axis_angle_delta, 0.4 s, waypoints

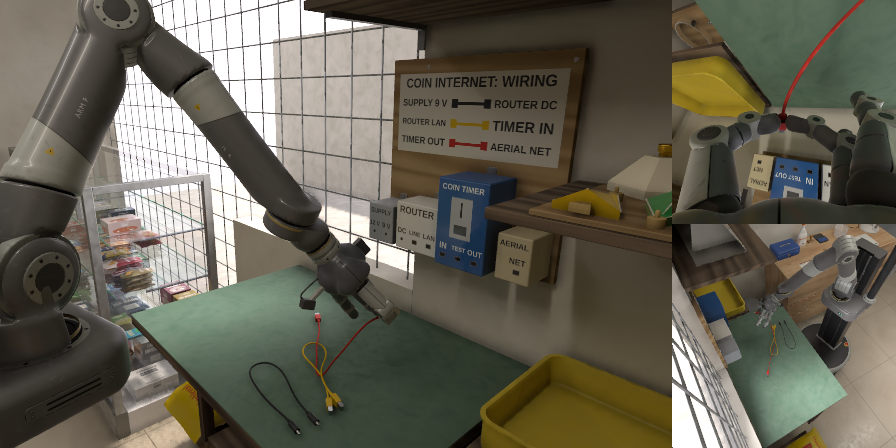R 551 -297 968, 48 -40 -78, 51 85 -12, 5, tips 0 -17 157, 30 95 176, 0 12 159, -30 95 176. Camera -170 -693 1384, 79 55 -27, 58 -82 0

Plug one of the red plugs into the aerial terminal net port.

position: -0.4 -1.7 2.2; rotation: -0.38 0.91 -0.20 15.3; gripper: 0.0; thumb: 0.0 1.9 -1.2; middle: 0.0 -2.8 -1.9; ring: 0.0 0.0 0.0
